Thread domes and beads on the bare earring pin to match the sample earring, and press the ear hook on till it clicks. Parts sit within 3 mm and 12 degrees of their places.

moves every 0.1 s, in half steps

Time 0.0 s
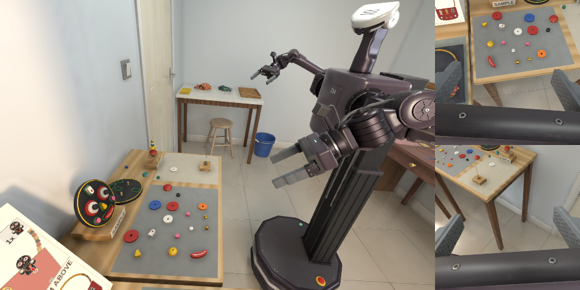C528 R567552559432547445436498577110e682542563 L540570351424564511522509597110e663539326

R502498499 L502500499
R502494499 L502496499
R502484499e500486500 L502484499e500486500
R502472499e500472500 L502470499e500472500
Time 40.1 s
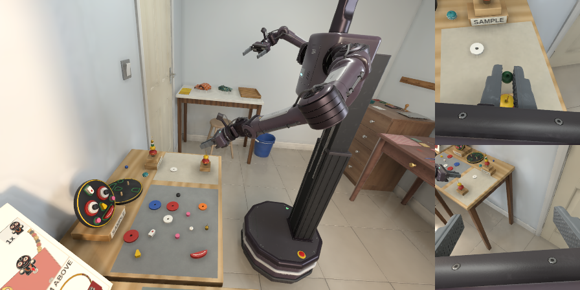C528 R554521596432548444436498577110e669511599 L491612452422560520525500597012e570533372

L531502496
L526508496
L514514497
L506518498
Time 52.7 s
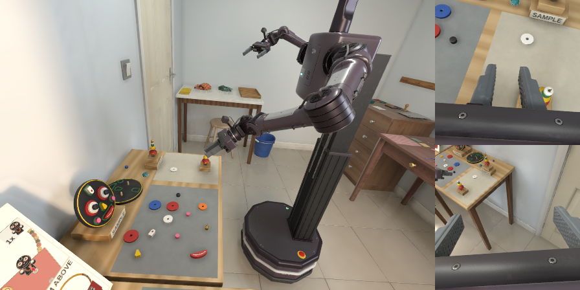C528 R554521596432547444436498577110e669511599 L497612433424563484479499598027e573534370

L508514406499442498500
L509514408499440498506
L511516408500440500500
L511518408498440501500
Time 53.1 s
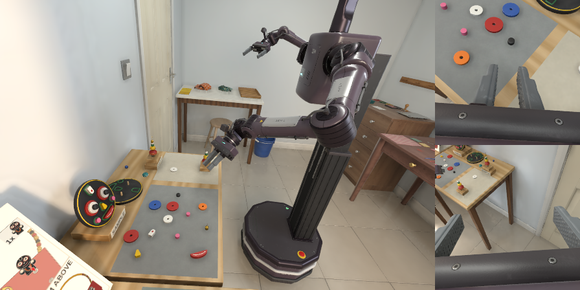C528 R554521596432547444436498577110e669511599 L498616413439564453438499579023e580545371

L511518408497440499500
L511518408500440500500
L511520408500440500500
L510520410500442500500
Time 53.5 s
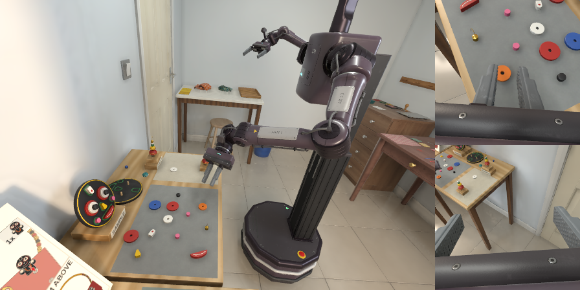C528 R554521596432548444436498577110e669511599 L500620393467564430410500543023e586557377

L510520412500442500500
L509520415500442500500
L508522424500448500500
L508520432500454500500
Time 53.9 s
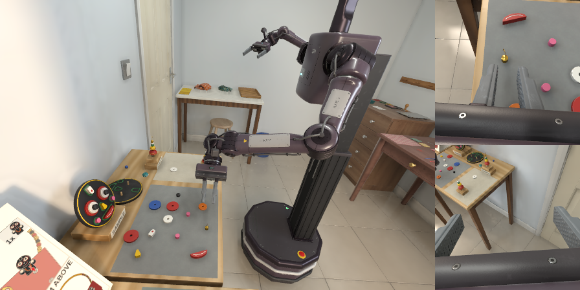C528 R554521596432548444436498577110e669511599 L502626375499564423400501502023e585563385

L506516446501462502500
L506514457501470502500
L506512465500476500500
L506514472500478500500
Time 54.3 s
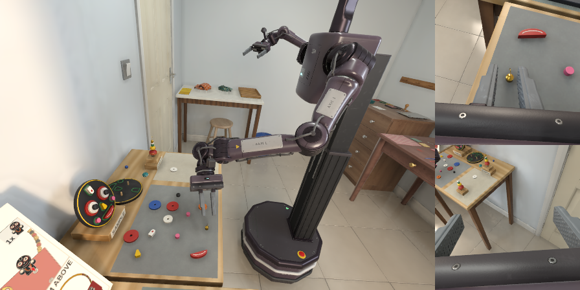C528 R554521596432548444436498577110e669511599 L503629365517564425402501479023e579564390

L503514475500480500500
L502516482500484500500
L503510490500490500500
hold
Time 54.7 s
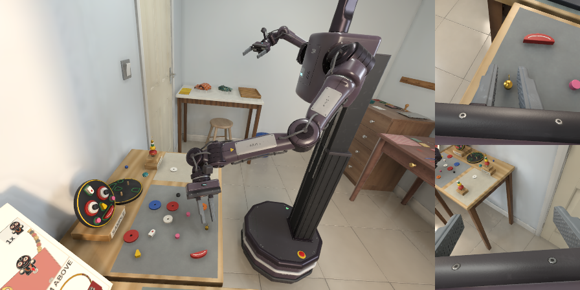C528 R554521596432548444436498577110e669511599 L503632362525564427405501469023e574564394

hold
hold
L499514496499504503500
L497528497499508503500
